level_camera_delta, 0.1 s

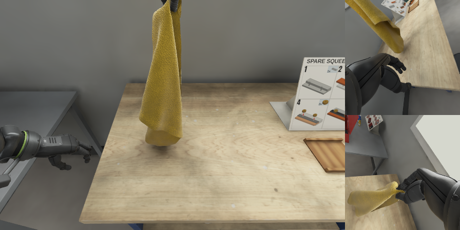R -6 66 368, 0 100 0, -64 0 77, 0, tips 12 28 105, 20 40 105, 5 40 105, -8 36 47, -18 35 43. L -269 408 208, 0 100 0, -82 0 -57, 34, tips 12 -16 104, 20 -62 105, 5 -62 105, -8 -34 56, -18 -33 50. Base. Head 0 46. Camera 1419, 0 72 70, 100 0 0

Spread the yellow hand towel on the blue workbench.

R499500499500500500500t505534483i494485492m498485490r500500500l500500500 L500500500500500500501t500500500i500501500m500500500r500500500l499500499 B500500500
